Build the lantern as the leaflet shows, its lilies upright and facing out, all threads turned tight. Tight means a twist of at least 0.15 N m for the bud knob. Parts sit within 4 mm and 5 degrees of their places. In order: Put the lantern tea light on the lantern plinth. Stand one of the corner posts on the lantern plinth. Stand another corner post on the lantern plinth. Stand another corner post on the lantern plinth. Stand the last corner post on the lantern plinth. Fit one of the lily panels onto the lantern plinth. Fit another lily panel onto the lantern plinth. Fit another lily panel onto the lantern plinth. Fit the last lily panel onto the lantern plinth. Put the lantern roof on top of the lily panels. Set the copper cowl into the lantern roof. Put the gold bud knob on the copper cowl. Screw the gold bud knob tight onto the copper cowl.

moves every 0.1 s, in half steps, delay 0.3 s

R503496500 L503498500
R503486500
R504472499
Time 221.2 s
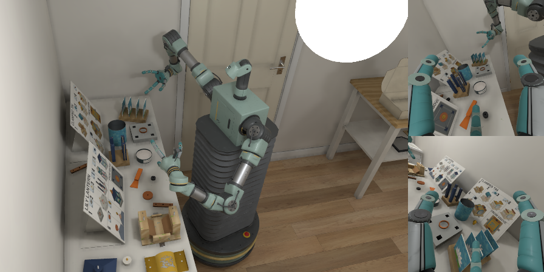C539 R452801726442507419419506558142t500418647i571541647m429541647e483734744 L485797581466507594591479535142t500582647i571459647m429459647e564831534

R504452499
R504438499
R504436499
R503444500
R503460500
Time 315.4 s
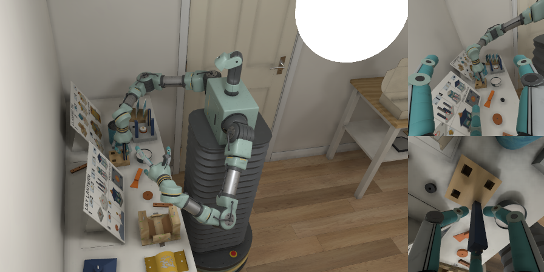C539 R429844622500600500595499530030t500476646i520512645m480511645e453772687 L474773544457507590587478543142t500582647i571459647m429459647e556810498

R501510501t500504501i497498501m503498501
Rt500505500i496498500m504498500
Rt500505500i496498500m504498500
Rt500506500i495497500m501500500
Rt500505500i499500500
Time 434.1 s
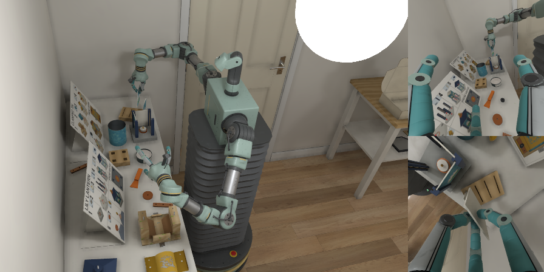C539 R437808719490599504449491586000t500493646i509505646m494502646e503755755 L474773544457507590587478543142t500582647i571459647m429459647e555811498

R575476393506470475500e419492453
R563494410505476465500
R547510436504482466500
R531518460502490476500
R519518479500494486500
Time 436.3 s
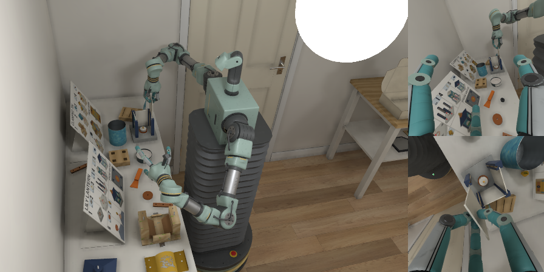C539 R459803688494599511424488564000t500493646i509505646m494502646e488754746 L474773544457507590587478543142t500582647i571459647m429459647e556810498

R499498487
R502498487500504500500
R506498489500506500500
R506500497493506498500
R504500507489504497500
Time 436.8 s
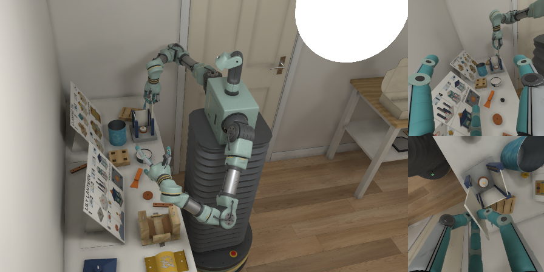C539 R459804687493599511424488564000t500493646i509505646m494502646e487755746 L474773544457507590587478543142t500582647i571459647m429459647e556810498

R500504517483502494500
R497506520482500495500
R497504520486500497500
R497504517
R495502513497494500500
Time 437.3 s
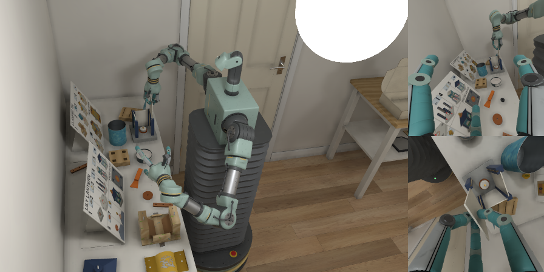C539 R459804686495600507426492566000t500493646i509505646m494502646e488755747 L474773544457507590587478543142t500582647i571459647m429459647e556810498

R496500507497488500500
R497502503500488500500
R500504500
R503506500500500500500
R503508500500504500500
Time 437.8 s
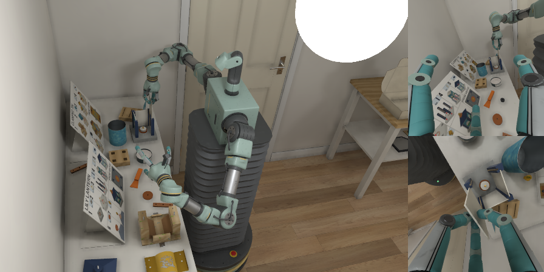C539 R458805689497600501424497565000t500493646i509505646m494502646e493756750 L474773544457507590587478543142t500582647i571459647m429459647e556810498

hold
R503502500500504500500
R503500500
hold
hold
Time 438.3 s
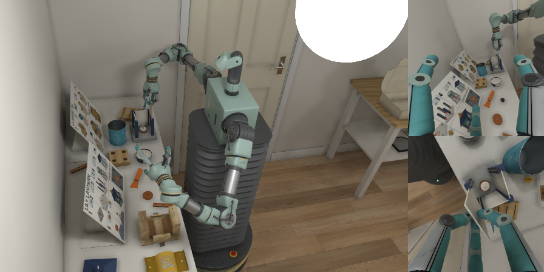C539 R458807689497600501423497564000t500493646i509505646m494502646e493756750 L474773544457507590587478543142t500582647i571459647m429459647e556810498

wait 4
R503514500t500509495i486493492m514493492
R503534500t500508496i488494493m512494493
R504562502t500506497i490495495m510495495
R504584502499500501500i491495495m509496495
R503598500t500505497i492496495
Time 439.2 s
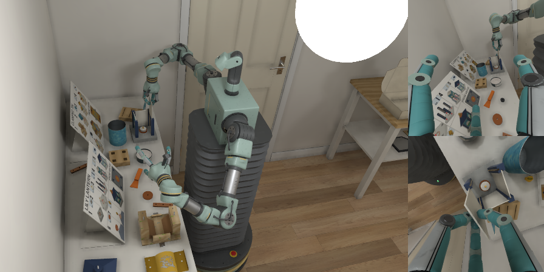C539 R458808689497600501424497565000t500493646i509505646m494502646e494756750 L474773544457507590587478543142t500582647i571459647m429459647e556810498

R503602500t500505498i492496496m508497496
R504588499
R503568500t500504498i493496496m507497496
R503544500
R503528500
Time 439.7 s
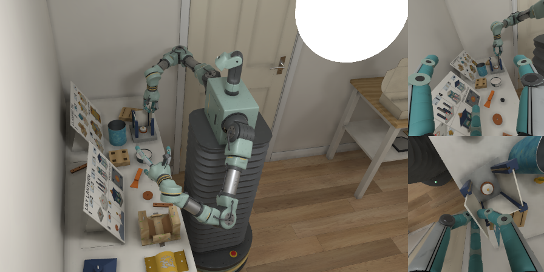C539 R458823689497600500424498565001t500492646i509505647m494502646e494761751 L474773544457507590587478543142t500582647i571459647m429459647e556810498

R503514500i493497497
hold
Rm507498497
hold
hold
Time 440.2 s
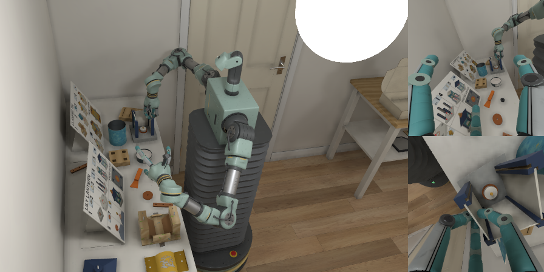C539 R458833689497600500424497565001t500492646i510505647m494502646e494764750 L474773544457507590587478543142t500582647i571459647m429459647e556810498

Rt500502499i496498498m503499498
Rt500499500i500499500m500500499
Rt500498500i501501500m499501500
Rt500497500i502502500m498501500
Rt500496500i503502500m497502500
Rt500494500i506503500m492505500
Ri504502500m493505500
Rt500497500i501501499m496504500
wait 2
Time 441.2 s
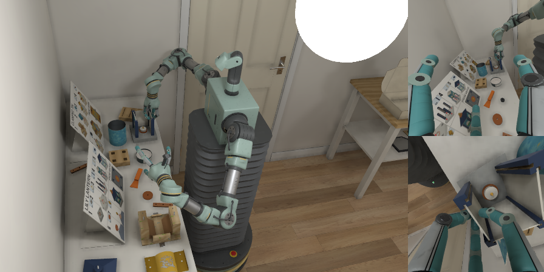C539 R458834689497600500424497565011t500486646i514508647m490505646e494764750 L474773544457507590587478543142t500582647i571459647m429459647e556810498

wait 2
R503484500
R503460500
R497430511503504506500t500498500i502501500m498501500
R488404531504510513500
R474404563507520521500t500498500
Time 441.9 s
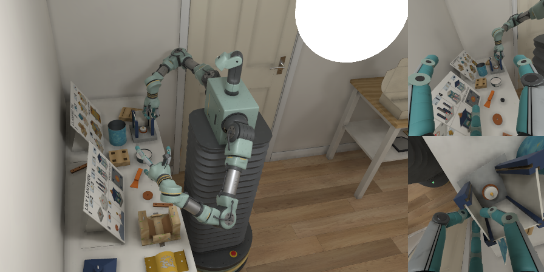C539 R458833689497600500424497565017t500483646i515508646m486509646e494764750 L474773544457507590587478543142t500582647i571459647m429459647e556810498

R461428598506532527500
R453462625505540520500
R447496642497546503500
R451522637492544486500
R457542623487540474500
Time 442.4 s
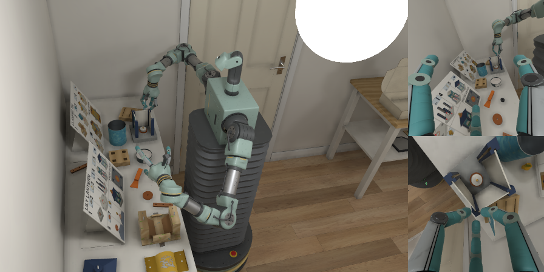C539 R453818699486599504432488573022t500481646i516509646m484510646e500758754 L474773544457507590587478543142t500582647i571459647m429459647e556810498

R469550593489530474500
R482548559492520483500
R494538531
R500524514
R503512506
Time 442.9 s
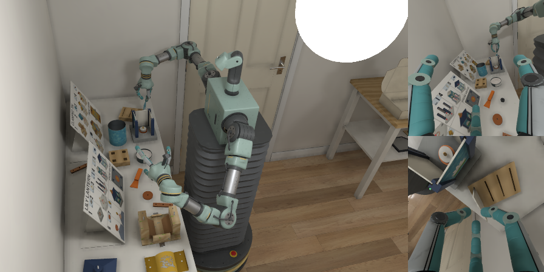C539 R444824723497600501453498588022t500481646i516509646m484510646e507755757 L474773544457507590587478543142t500582647i571459647m429459647e556810498

hold
hold
hold
R501498499
hold
